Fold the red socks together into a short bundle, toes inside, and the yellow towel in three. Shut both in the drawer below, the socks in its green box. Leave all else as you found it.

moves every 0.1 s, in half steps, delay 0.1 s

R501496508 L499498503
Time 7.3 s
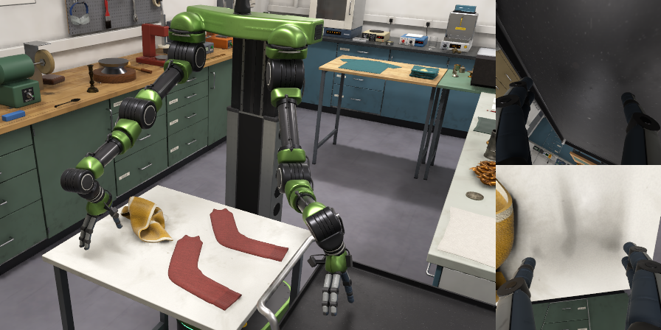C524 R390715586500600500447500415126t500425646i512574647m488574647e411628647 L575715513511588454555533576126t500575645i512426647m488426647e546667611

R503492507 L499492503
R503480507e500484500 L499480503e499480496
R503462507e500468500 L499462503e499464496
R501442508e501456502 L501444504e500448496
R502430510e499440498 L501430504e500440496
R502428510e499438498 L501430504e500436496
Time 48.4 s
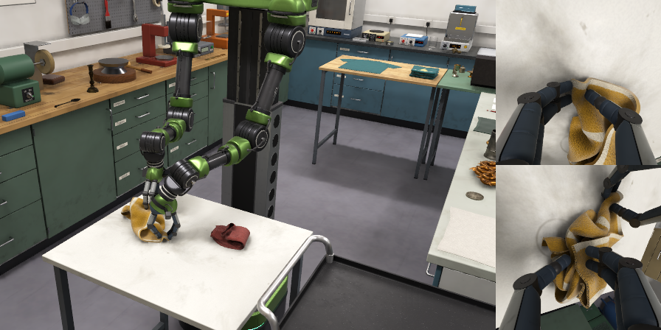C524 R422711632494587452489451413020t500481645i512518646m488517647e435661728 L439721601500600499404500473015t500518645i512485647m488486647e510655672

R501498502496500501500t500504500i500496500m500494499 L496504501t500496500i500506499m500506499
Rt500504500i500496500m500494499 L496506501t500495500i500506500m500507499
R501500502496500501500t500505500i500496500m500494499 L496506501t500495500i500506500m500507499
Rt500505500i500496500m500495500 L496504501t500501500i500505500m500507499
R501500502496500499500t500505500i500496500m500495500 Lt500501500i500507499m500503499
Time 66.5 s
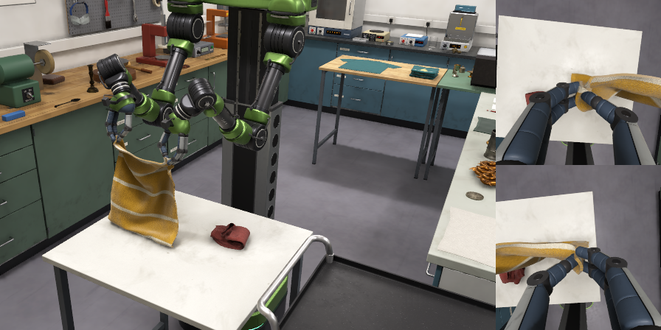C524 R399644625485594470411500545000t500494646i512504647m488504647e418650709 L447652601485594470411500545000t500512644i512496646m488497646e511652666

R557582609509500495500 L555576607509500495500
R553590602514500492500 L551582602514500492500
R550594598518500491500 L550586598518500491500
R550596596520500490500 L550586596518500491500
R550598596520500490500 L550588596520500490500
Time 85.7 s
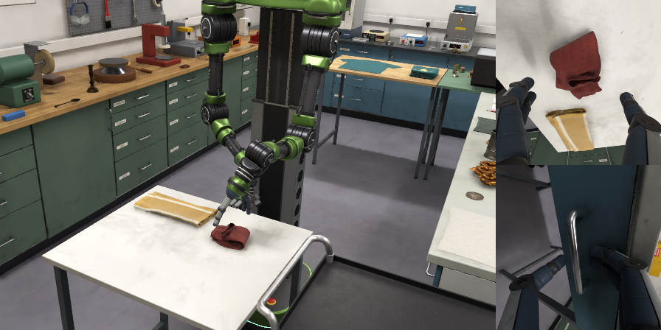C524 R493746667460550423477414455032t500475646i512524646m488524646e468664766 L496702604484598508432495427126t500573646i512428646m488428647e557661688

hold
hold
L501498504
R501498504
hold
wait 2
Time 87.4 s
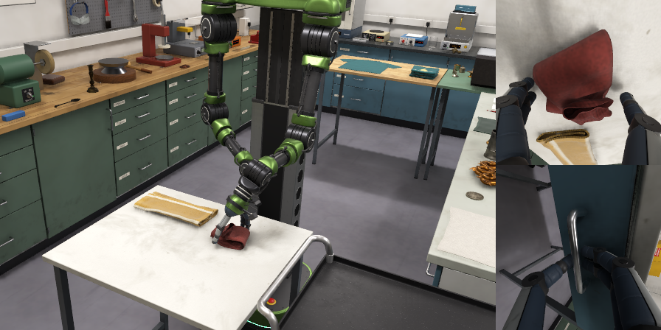C524 R493746667460550423477414455004t500490646i512511647m488511647e468664766 L495720604484598508432496427126t500573646i512428646m488428647e557661688

Ri500494500m500494500
Rt500506497i500495498m500495498 Lt500496500i500505501m500504500
Rt500514491i500490494m500490494 Lt500488500i500513501m500512500
Rt500522485i500485490m500485490 Lt500488500i500514501
Rt500524485i500485491m500485491 Lt500489499i500515501m500511499
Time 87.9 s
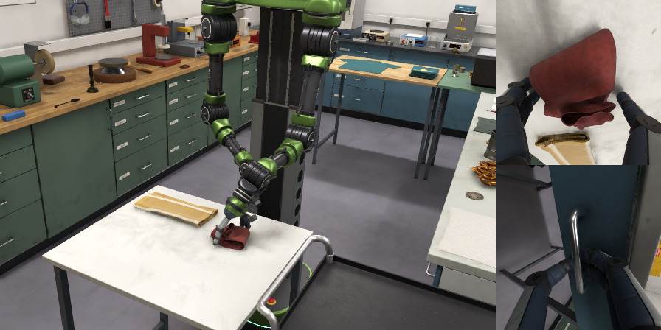C524 R493747667460550423477414455000t500494644i512503645m488503645e468664766 L495721604485598509432496427115t500565646i512429645m488437647e557661688

Ri500486492m500485492 Lt500489499i500515501m500511499
R503494503m500486493 Lt500488500i500516502m500511500
Ri500487493 Lt500487500i500516501m500513500
Lt500487500i500516501m500513500
Lt500488500i500515501m500512500
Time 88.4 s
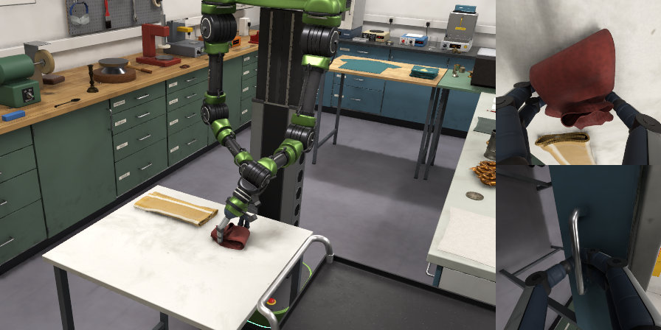C524 R493747667460550423477414455000t500496643i512501643m488501644e468664766 L495721604485599509432496427081t500547645i512443645m488454646e557661688

Lt500488500i500515501m500512500
Lt500495500i500515501m500506500
Lt500495500i500514501m500505500
Lt500496500i500514501m500504500
Li500513501m500504500
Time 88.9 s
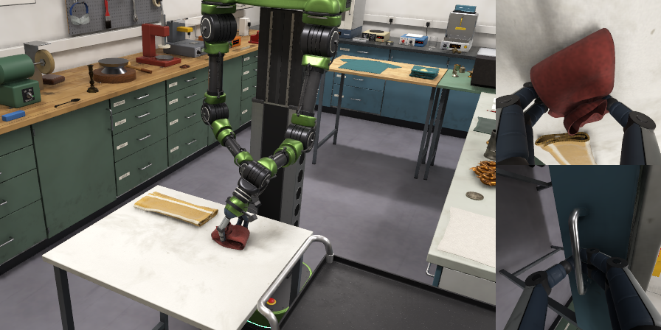C524 R493747667460550423477414455000t500496643i512501643m488501644e468664766 L495721604485599509432496427057t500534645i512455646m488466647e557661688

Li500512501
Lt500494499i500504500m500504499
Lt500483496i500511499m500512498
Lt500475492i500519497m500519495
R504494505 Lt500482494i500517497m500515496
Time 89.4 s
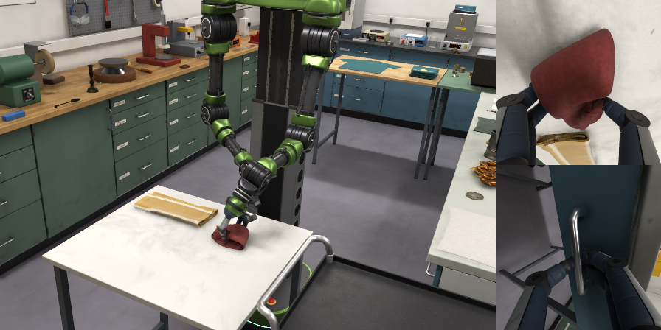C524 R493747667460550423477414455000t500496643i512501643m488501644e468664766 L495721604485599509432496427035t500522643i512464646m488475645e557661688

R509494518503498497500 Lt500493499i500510499m500508499
R518494536507498496500 Lt500501502i500502501m500503501
R532494564514500492500m500486492 Lt500502503i500499502m500502502
R545492589520500490500i500485492 Lt500502502m500501501
R554492605524500489500t500522486 Lt500502502i500499501
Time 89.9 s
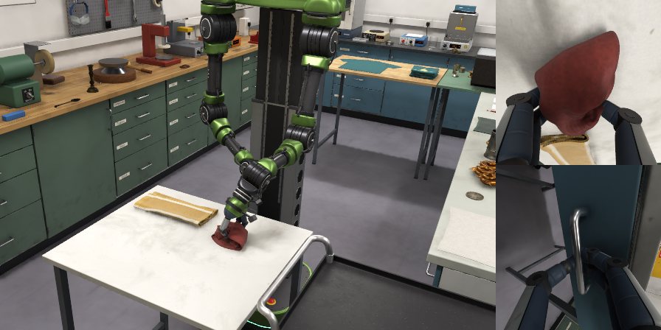C524 R495747671462555425475416451000t500496643i512502644m488502644e467664767 L495721604485598508432496427018t500514643i512475645m488483645e557661688

R557492611525500487500 Lm500501500
R558492613527500486500 Lt500502501i500498501
R558492613527500486500 Lm500500501
R558490613527500486500
R558490613527500486500m500485491 Lt500501501
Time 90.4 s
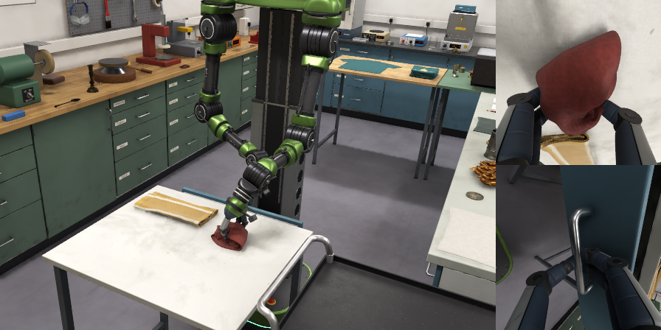C524 R505748691467570436468428438000t500497643i512502644m488502644e461663771 L495721604484598508432495427021t500517644i512475645m488482646e557661689

R558490613527500486500
R558490613527500486500
R558490613527500486500m500485492
R554490607527500486500
R546490593523500487500
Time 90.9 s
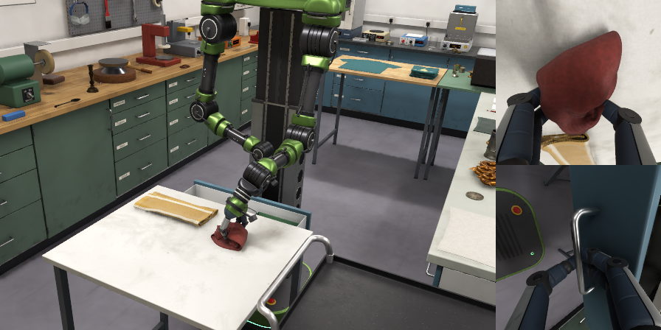C524 R516748712474582450462443427000t500497643i512502644m488503645e456663771 L495721604484598508432495427021t500517645i512476645m488482647e557661689

R537490573518500491500
R526490549
R517490531507500496500
R509490518
hold
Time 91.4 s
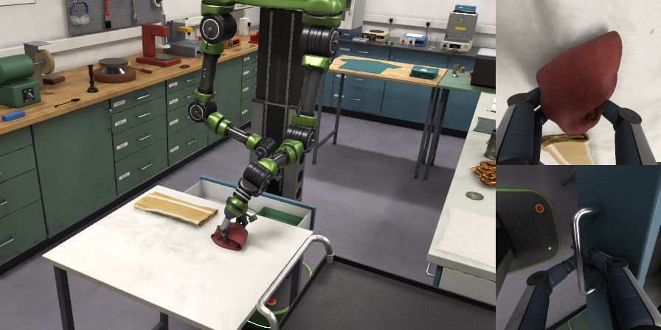C524 R521748722478588458460453422000t500497643i512502644m488503645e454663770 L495721604484598508432495427021t500517645i512476645m488482647e557661689

hold
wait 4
L504498505
L505482509500502500500
L509462516500506500500
L514430529498510501500
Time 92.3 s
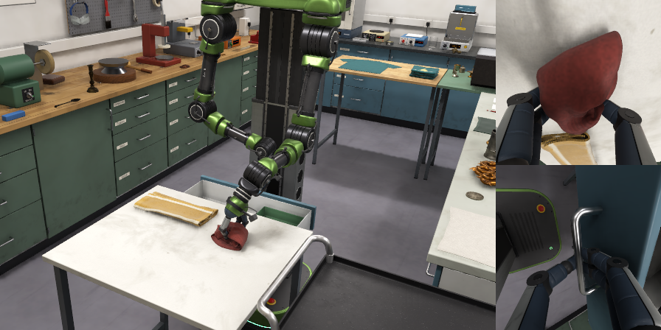C524 R521748722478588459460453421000t500497643i512502644m488503645e454663770 L495720605485598508432495427023t500518645i512474646m488482647e558661689

L523408546496516499500
L533412568495524495500
L540430584492534492500
L545454597491540488500
L549468605490542486500
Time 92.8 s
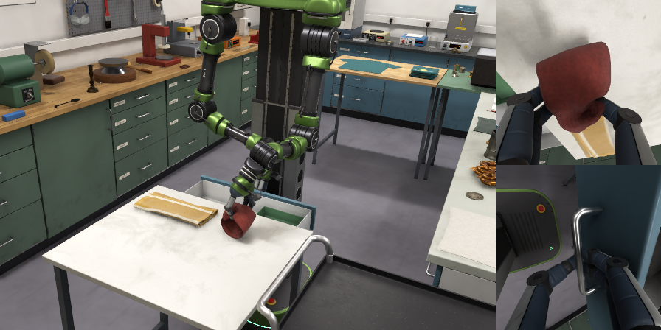C524 R521748722478588459460453421000t500498643i512502644m488503645e454663770 L501705615488599506422495438023t500518645i512473646m488482647e562663697

L549476605489542484500
L548480601490540486500
L540484584492534488500
L530488564495524491500
L519492538496514495500
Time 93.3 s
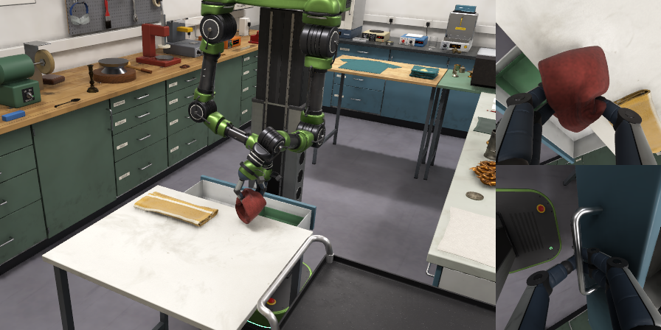C524 R521748722478588459460453421000t500498643i512502644m488503645e454663770 L510701634499600501408499462023t500518645i512473646m488482647e570665712

hold
hold
hold
hold
hold
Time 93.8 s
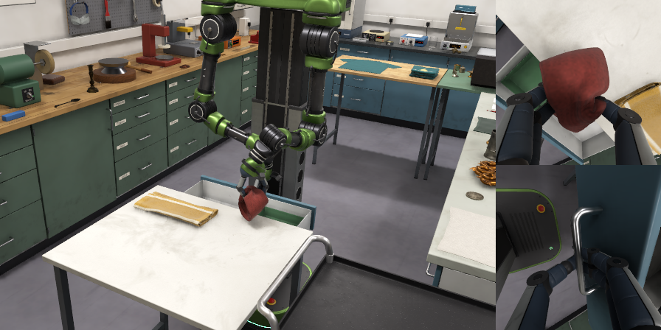C524 R521748722478588459460453421000t500498643i512502644m488503645e454663770 L512701637500600500406500466023t500518645i512473646m488482647e572664715

hold
L501498504
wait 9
Rt500516491i500488494m500488494 L513500517500506500500
Rt500506497i500496498m500496498 L528504534500512500500
Rt500499500i500501500m500501500 L551508558500522500500
